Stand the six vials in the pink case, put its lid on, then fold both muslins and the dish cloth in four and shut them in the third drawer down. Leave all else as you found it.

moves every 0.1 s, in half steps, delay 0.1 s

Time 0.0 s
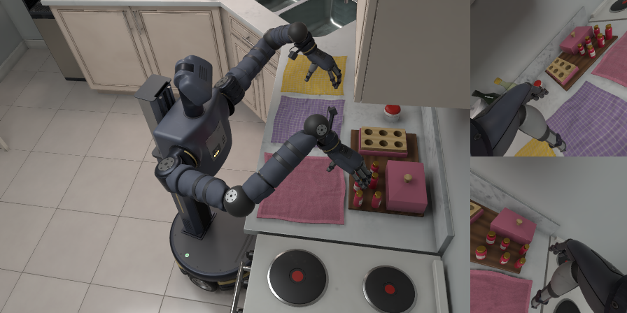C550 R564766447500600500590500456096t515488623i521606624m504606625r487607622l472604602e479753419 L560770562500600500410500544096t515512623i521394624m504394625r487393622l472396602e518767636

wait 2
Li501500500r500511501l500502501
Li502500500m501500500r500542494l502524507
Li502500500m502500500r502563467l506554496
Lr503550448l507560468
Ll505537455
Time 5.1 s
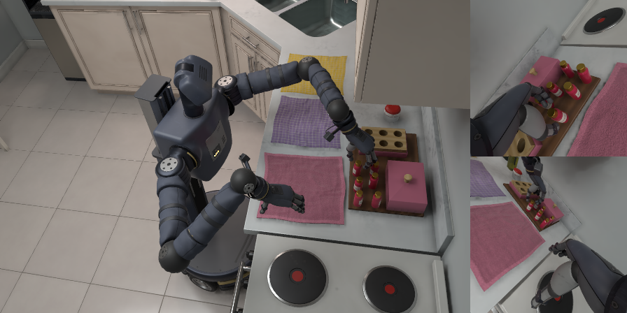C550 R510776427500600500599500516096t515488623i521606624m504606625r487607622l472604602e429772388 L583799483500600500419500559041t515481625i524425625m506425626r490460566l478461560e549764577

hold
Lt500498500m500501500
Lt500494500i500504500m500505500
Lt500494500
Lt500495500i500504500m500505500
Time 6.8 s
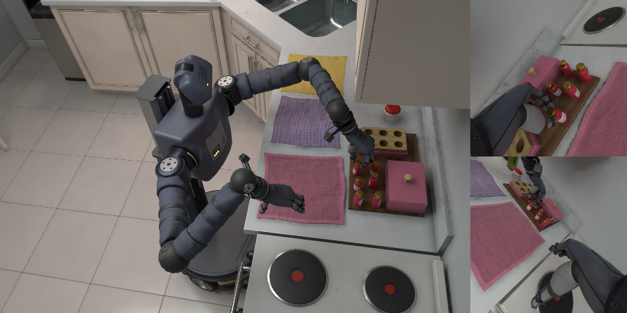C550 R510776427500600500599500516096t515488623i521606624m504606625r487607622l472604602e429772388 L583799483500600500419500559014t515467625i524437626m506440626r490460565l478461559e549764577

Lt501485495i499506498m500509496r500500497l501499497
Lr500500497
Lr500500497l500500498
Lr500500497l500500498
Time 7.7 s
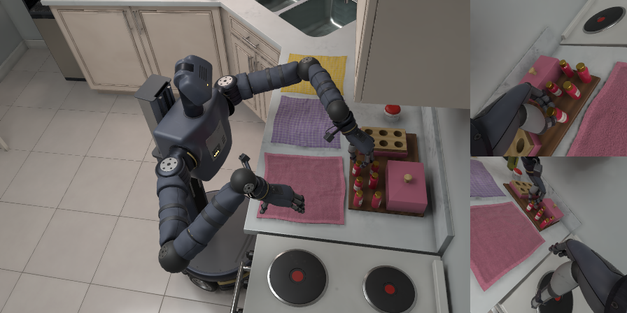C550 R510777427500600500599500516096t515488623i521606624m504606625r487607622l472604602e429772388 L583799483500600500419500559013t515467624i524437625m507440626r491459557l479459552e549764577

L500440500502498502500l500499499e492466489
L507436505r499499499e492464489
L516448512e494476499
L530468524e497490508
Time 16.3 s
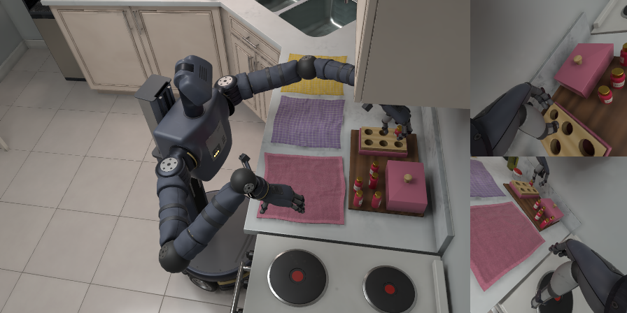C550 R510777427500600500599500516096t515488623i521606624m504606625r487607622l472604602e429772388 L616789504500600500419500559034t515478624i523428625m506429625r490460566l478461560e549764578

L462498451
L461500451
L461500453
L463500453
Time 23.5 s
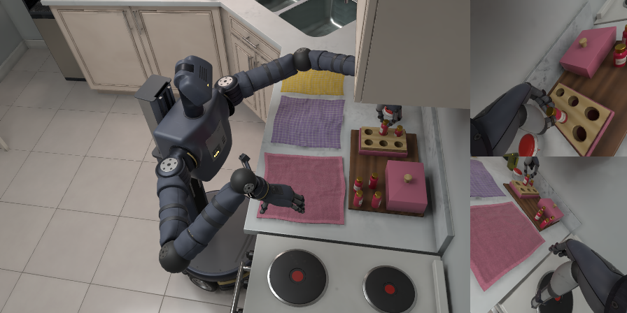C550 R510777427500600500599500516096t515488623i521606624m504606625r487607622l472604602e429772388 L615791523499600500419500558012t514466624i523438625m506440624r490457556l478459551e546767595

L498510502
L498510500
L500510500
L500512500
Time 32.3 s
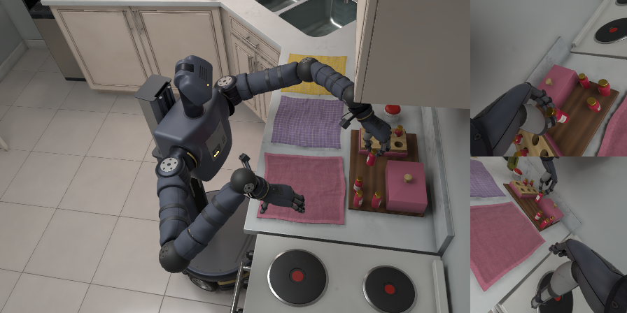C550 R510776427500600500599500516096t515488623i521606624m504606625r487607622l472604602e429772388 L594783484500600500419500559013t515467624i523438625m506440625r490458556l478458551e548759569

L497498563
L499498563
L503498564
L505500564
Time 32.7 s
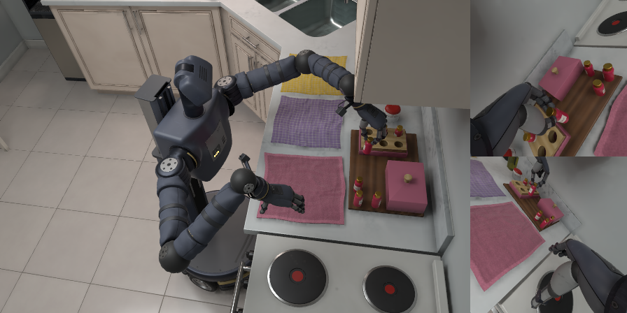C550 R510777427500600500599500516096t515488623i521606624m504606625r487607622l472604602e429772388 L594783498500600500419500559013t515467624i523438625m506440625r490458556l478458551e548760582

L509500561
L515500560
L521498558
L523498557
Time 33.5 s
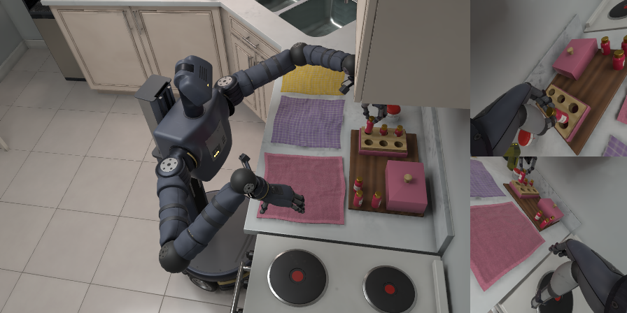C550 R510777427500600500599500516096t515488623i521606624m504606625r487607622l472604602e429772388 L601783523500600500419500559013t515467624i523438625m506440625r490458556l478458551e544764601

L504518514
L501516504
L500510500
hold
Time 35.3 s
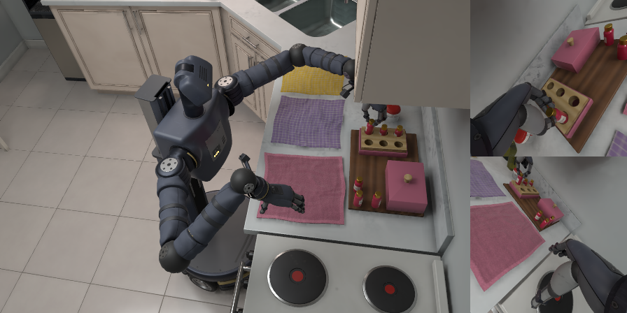C550 R510777427500600500599500516096t515488623i521606624m504606625r487607622l472604602e429772388 L603792526500600500419500559012t514467624i523438625m505440625r490457556l478458551e543768605

L500512500
L500510500
L500510500
L500510500
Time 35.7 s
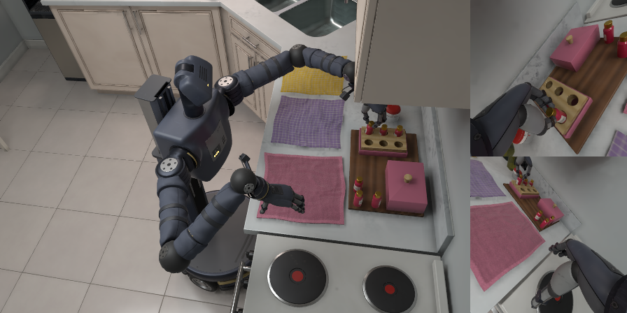C550 R510777427500600500599500516096t515488623i521606624m504606625r487607622l472604602e429772388 L603794525500600500419500559012t514467624i523438625m505440625r490457556l478458551e543769605

L498510502
L498512502
L500510500
L500508498
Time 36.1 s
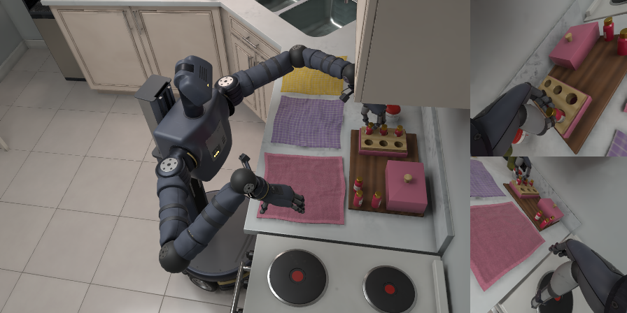C550 R510777427500600500599500516096t515488623i521606624m504606625r487607622l472604602e429772388 L603797526500600500419500559012t514467624i523438625m505440625r490457556l478458551e543770606

hold
L500502500
hold
hold
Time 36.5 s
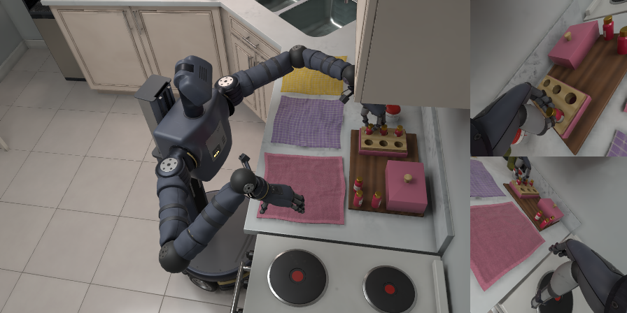C550 R510776427500600500599500516096t515488623i521606624m504606625r487607622l472604602e429772388 L603798525500600500419500559012t514467624i523438625m505441625r490457556l478458551e543771606

Lt501483495m500508497
Lt501492498i499505499m500504499
Lt500501500i500499500m500499500
Lt500501500i500498500m500498500
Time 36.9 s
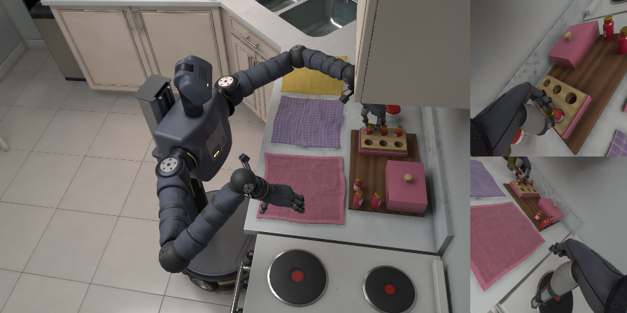C550 R510776427500600500599500516096t515488623i521606624m504606625r487607622l472604602e429772388 L603798526500600500419500559013t514467624i523438625m505440625r490457556l478458551e543771606

L500502500t500502500i500497500m500497500
Lt500503500i500496500m500496500
Lt501509500i500492500m500491500r500501502l500501502
Li500494500r500503504l500501503
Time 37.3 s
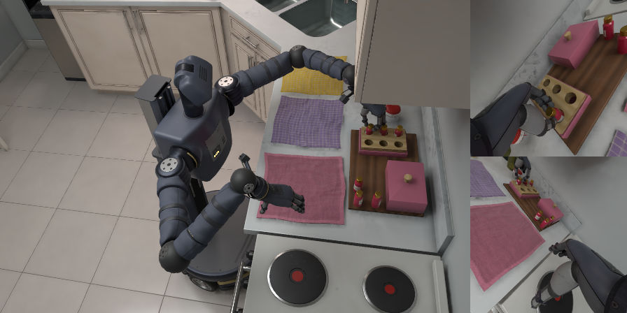C550 R510777427500600500599500516096t515488623i521606624m504606625r487607622l472604602e429772388 L603798526500600500419500559019t514470624i523435625m505437625r490457556l478458551e543771606

Lm501494500r500502506l501502506
Lr500501503l500500504
Lm501498500r500500502l500500502
Lr500500502l500500502
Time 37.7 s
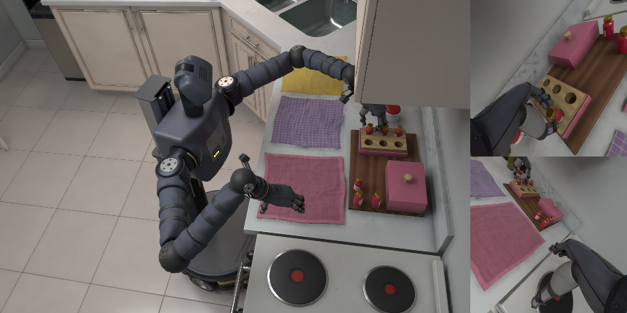C550 R510776427500600500599500516096t515488623i521606624m504606625r487607622l472604602e429772388 L603798526500600500419500559034t515478624i523429625m506429625r490460562l478460556e543771606

hold
Lr500500502
Lr500500502l501500501
Lr500500502l501500501
L500492500r500500502
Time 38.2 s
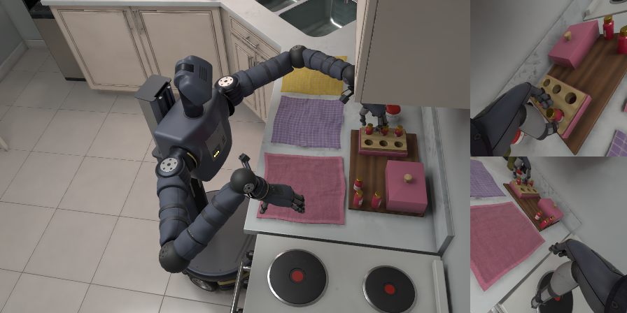C550 R510776427500600500599500516096t515488623i521606624m504606625r487607622l472604602e429772388 L603798526500600500419500559034t515478624i523429625m507428625r490460565l478460558e543771606

L500480500l500501501
L497464496
L495454493e502474488
L493462479
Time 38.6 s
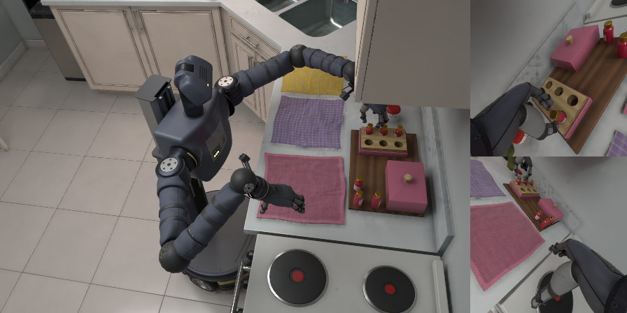C550 R510777427500600500599500516096t515488623i521606624m504606625r487607622l472604602e429772388 L602793525500600500419500559035t515478624i523429625m507428625r490460566l478461559e543769605

L486478462
L480494448
L479498442
L479500442
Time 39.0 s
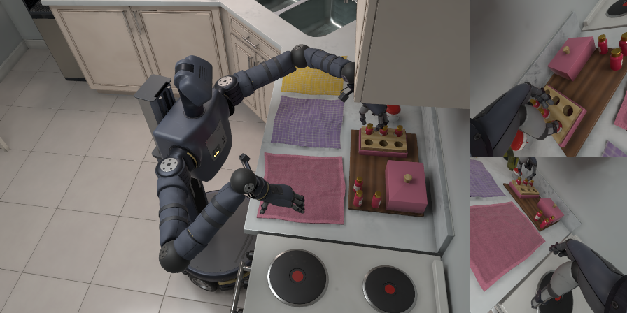C550 R510777427500600500599500516096t515488623i521606624m504606625r487607622l472604602e429772388 L599789516500600500419500559035t515478624i523429625m507428625r490460566l478461559e545766600

L477500443
L477502443
L479502442
L479500442e506486459
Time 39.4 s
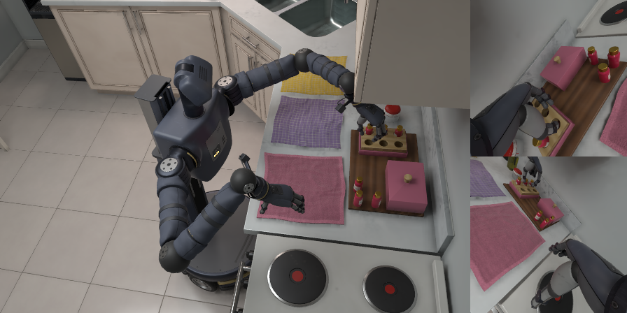C550 R510776427500600500599500516096t515488623i521606624m504606625r487607622l472604602e429772388 L595789504500600500419500559035t515478624i523429625m507428625r490460566l478461559e547765591

L479500442
L479498442
L477500443
L477500443
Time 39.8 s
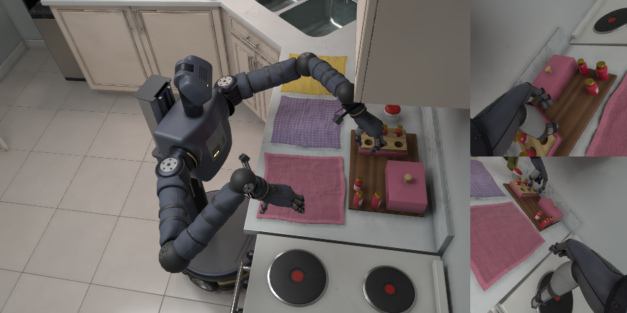C550 R510776427500600500599500516096t515488623i521606624m504606625r487607622l472604602e429772388 L590789491500600500419500559035t515478624i523429625m507428625r490460566l478461559e548762581

L479502442
L479500442
L479500442
L477500443e495488450
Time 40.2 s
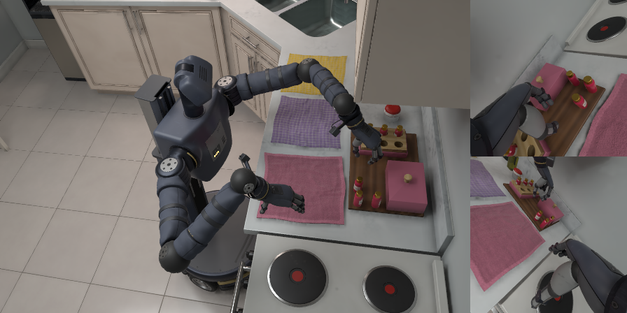C550 R510777427500600500599500516096t515488623i521606624m504606625r487607622l472604602e429772388 L586789479500600500419499559035t515478624i523429625m507428625r490460566l478461559e549761571

L477502443e493488451
L481508450
L486520462
L493532479
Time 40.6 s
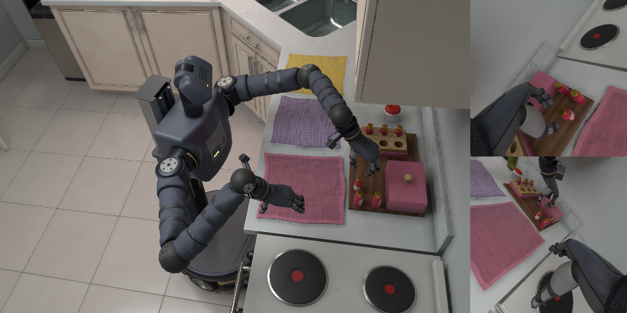C550 R510777427500600500599500516096t515488623i521606624m504606625r487607622l472604602e429772388 L581790467500600500419499559035t515478624i523429625m507428625r490460566l478461559e548760560

L497540492
L500536500
L500526502
L500514500
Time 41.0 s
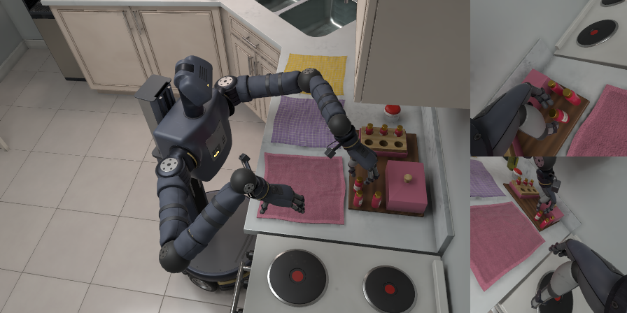C550 R510776427500600500599500516096t515488623i521606624m504606625r487607622l472604602e429772388 L581798465500600500419500559035t515478624i523429625m507428625r490460566l478461559e548763558

L500506500
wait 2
Lt500499500i500501500
Lt500495500i500505500m500505500
hold
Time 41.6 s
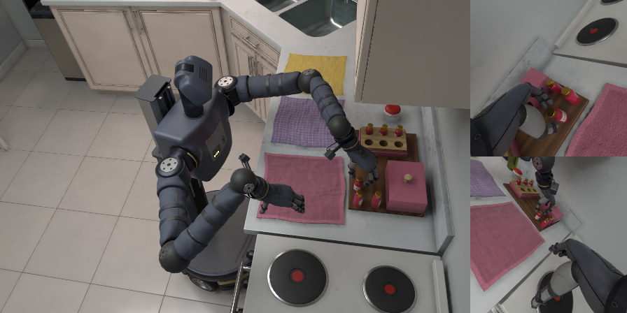C550 R510777427500600500599500516096t515488623i521606624m504606625r487607622l472604602e429772388 L581799465500600500419500559034t515478624i523429625m507428625r490460566l478461559e548765559

Lt500496500i500505500m500505500
Lt500496500i500505500m500505500
Lt500496500i500505500m500505500
Lt500496500i500505500m500505500
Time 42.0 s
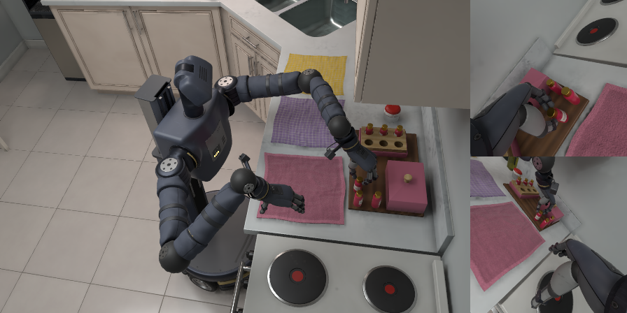C550 R510777427500600500599500516096t515488623i521606624m504606625r487607622l472604602e429772388 L581799465500600500419500559023t515473624i523436626m507434625r490460566l478461559e548765559

Lt500496500i500505500m500505500
Lt500501500i500501500m500505500
Lm500505500
Li500500499m500505500
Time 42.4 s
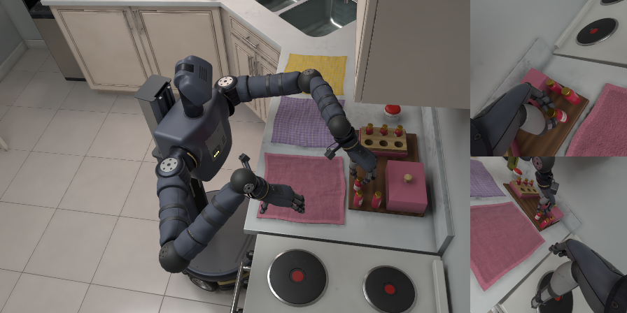C550 R510777427500600500599500516096t515488623i521606624m504606625r487607622l472604602e429772388 L581799465500600500419500559016t515471625i524439626m507441625r490460566l478461559e548765559

Lm500505500
Lt500494499i500503499m500501499
Lt501488497i499506499m499502498r500500497l501499498
Lt501486496i499506498m499503497
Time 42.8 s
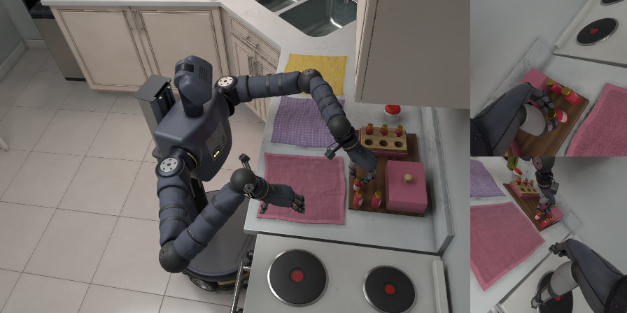C550 R510777427500600500599500516096t515488623i521606624m504606625r487607622l472604602e429772388 L581799465500600500419500559015t515472625i524439625m507444626r490460566l478461559e548765559

Lt501486496i499508498m499505497r500500497l501499497
Lm500505498r500500497
Li498509497r500500497l500500498
Lr500500497l500500498
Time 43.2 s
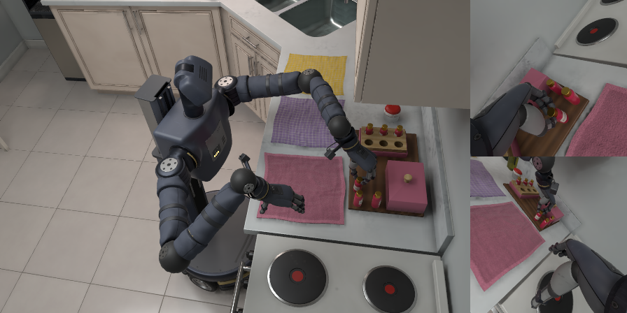C550 R510777427500600500599500516096t515488623i521606624m504606625r487607622l472604602e429772388 L581799465500600500419500559011t514469624i524440626m506445624r490460563l479460556e548765559

Lm500503499r500500497l500500498
hold
Lr500499497l500499498
L498492500
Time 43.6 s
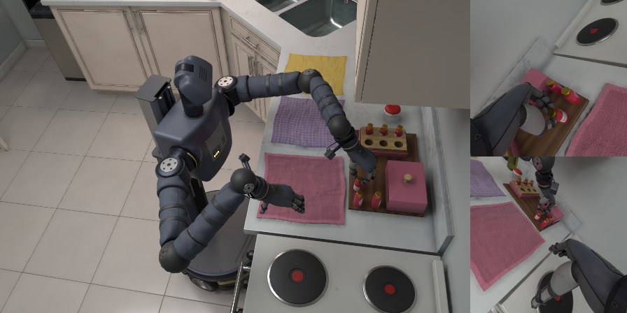C550 R510777427500600500599500516096t515488623i521606624m504606625r487607622l472604602e429772388 L581799465500600500419500559011t514469624i524440625m506446624r490460559l479460554e548765559

L498478500
L500458500r500499499l500499498
L500442500500498498500
L503442506e492466497
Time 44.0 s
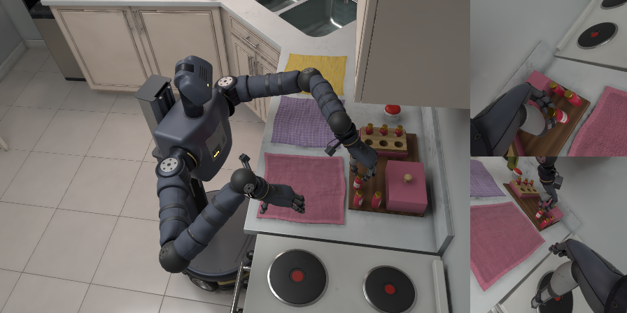C550 R510777427500600500599500516096t515488623i521606624m504606625r487607622l472604602e429772388 L581793465500600500419500558011t514469624i524440625m506446624r490459557l478458551e548763558

L510448513t502487497i498509497r499499499
L522466527t503485495i498510496m500504498
L532484540t503483495i498511496m500505498r500499499
L539494549t502488497i499510497m500503499
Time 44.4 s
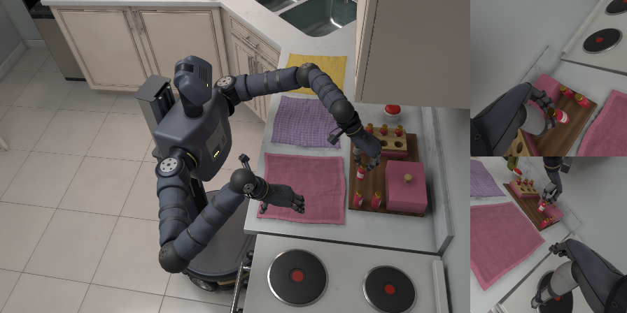C550 R509777427500600500599500516096t515488623i521606624m504606625r487607622l472604602e429772388 L584784469501600500418500558011t515468624i524440625m506446624r490458556l478458551e547757559

L542498550
L542498550
L540498551t502487496
L540498553e502504538
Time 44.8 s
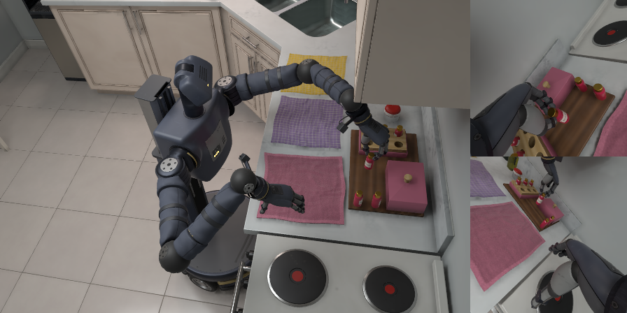C550 R510777427500600500599500516096t515488623i521606624m504606625r487607622l472604602e429772388 L593783480501600500418500558011t514469624i525440626m506446625r490457556l478458551e548759566

L542498552e501498532
L544498550
L543498546
L547500544
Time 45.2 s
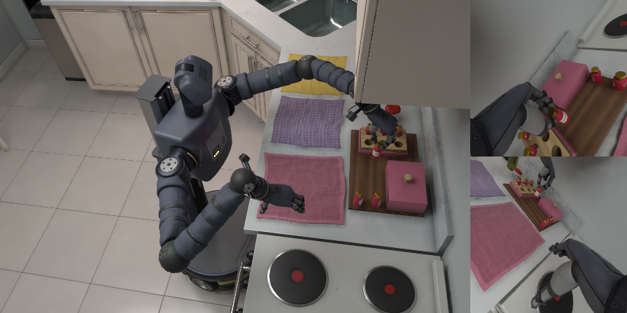C550 R510776427500600500599500516096t515488623i521606624m504606625r487607622l472604602e429772388 L602783491500600500418500558011t514469624i525440626m506445625r490457556l478458551e548760573

L552498539
L554500537
L554500535t503487496i497511496
L554500535t503488496
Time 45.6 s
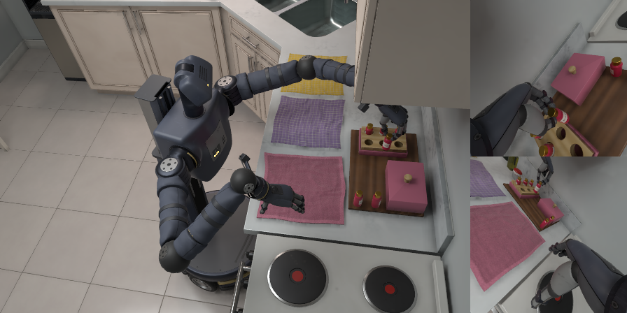C550 R510777427500600500599500516096t515488623i521606624m504606625r487607622l472604602e429772388 L614783500500600500418500558011t514469624i525440626m506445625r490457556l478458551e549761575

L554500535t503487496
L545506530t503484495i498512495
L533512521t503482494i498513495m500504498
L520516511i497513495
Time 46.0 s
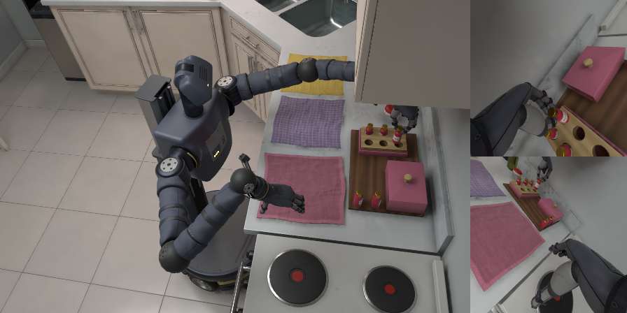C550 R510777427500600500599500516096t515488623i521606624m504606625r487607622l472604602e429772388 L624784507500600500418500558011t515469624i524440625m506446625r490457556l478458551e549762572

L507516505t503488496i497510496m500502499
L500512502
hold
Lt502487497
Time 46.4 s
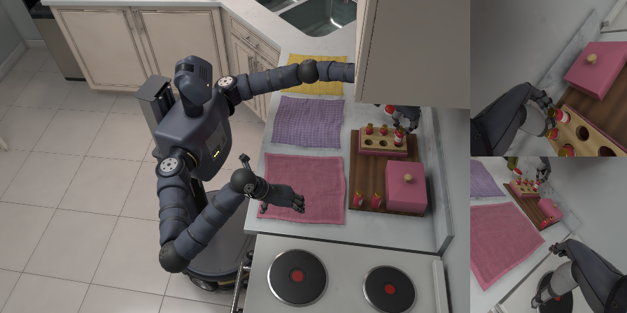C550 R510777427500600500599500516096t515488623i521606624m504606625r487607622l472604602e429772388 L626787508500600500418500558011t515469624i523440625m506446624r490457556l478458551e549763572

hold
hold
L502502500
L506504499
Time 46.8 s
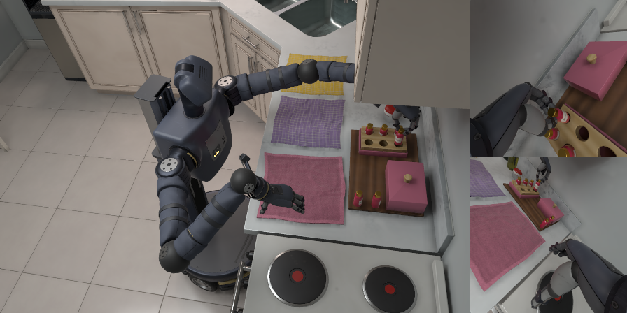C550 R510777427500600500599500516096t515488623i521606624m504606625r487607622l472604602e429772388 L626787508501600500418500558011t515469624i523440625m506446624r490457556l478458551e549764572

L508504497
L504504497
L502506500
L500508502
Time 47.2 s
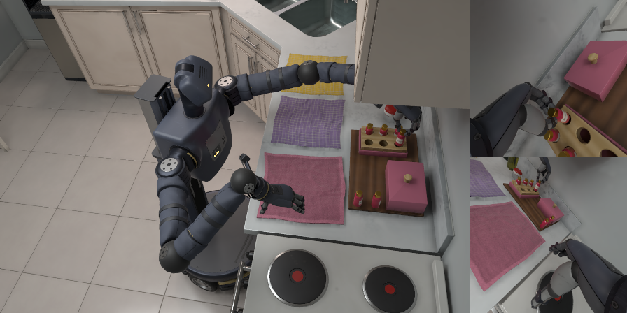C550 R510777427500600500599500516096t515488623i521606624m504606625r487607622l472604602e429772388 L627788507500600500418500558011t515469624i523440625m506446624r490457556l478458551e549764570

L500510502t501487496m500501499
L500512500
L500512500
L498510500e501500506
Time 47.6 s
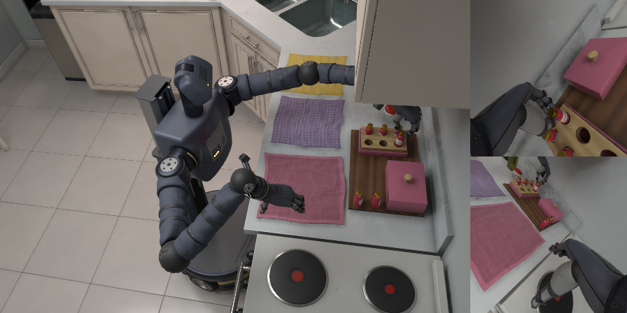C550 R510777427500600500599500516096t515488623i521606624m504606625r487607622l472604602e429772388 L627791507501600500418500558011t514469624i523440625m506445624r490457556l478458551e550765571

L498510500e499498508
L500510500
L500510500
L500512500
